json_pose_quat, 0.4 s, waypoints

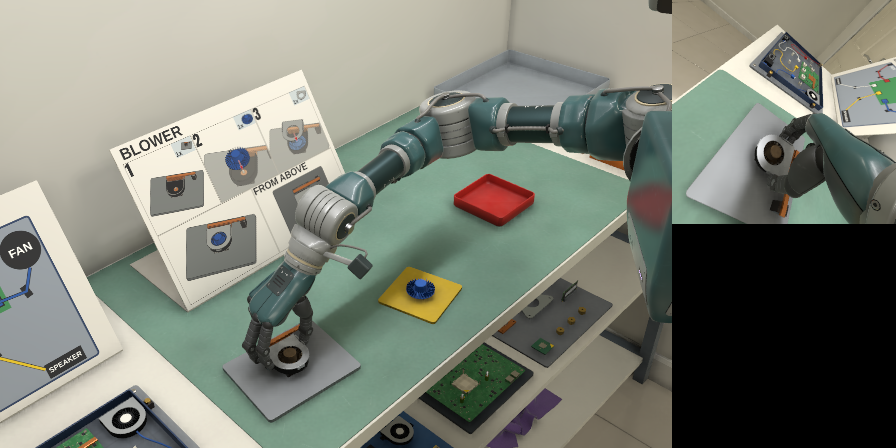R 596 51 34, 1 0 -100, 68 73 0, 54, tips 15 13 124, 24 81 125, 7 81 125, -10 40 61, -21 40 55. Base. Camera 352 823 832, 16 -80 -58, -99 -16 -5
{"arm": {"position": [0.596, 0.051, 0.034], "rotation": [0.003, 0.365, 0.931, 0.001], "gripper": 0.054, "thumb": [0.015, 0.013, 0.124], "index": [0.024, 0.081, 0.125], "middle": [0.007, 0.081, 0.125], "ring": [-0.010, 0.040, 0.061], "little": [-0.021, 0.040, 0.055]}, "base": [0.000, 0.000, 0.000]}

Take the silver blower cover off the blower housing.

{"arm": {"position": [0.595, 0.050, 0.049], "rotation": [0.001, 0.369, 0.929, 0.004], "gripper": 0.039, "thumb": [0.017, 0.042, 0.118], "index": [0.023, 0.066, 0.123], "middle": [0.006, 0.065, 0.121], "ring": [-0.010, 0.041, 0.058], "little": [-0.021, 0.040, 0.052]}}
